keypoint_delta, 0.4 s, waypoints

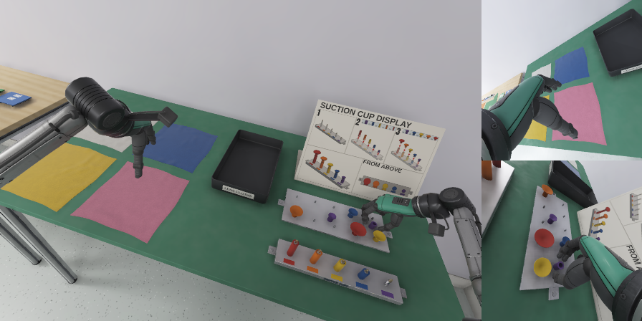R 496 593 413, 0 100 1, -76 -1 65, 31, tips 15 23 124, 24 70 125, 6 70 125, -10 40 66, -21 39 60. L -188 391 424, 0 100 0, 5 0 -100, 96, tips 15 12 123, 21 -106 124, 4 -106 125, -13 -107 122, -28 -104 102. Base. Camera 619, 8 67 74, 99 -11 0

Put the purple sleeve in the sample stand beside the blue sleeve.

R500500500493500507509500493t500505500i500494500m500493500r500500500l499500500 L500500500
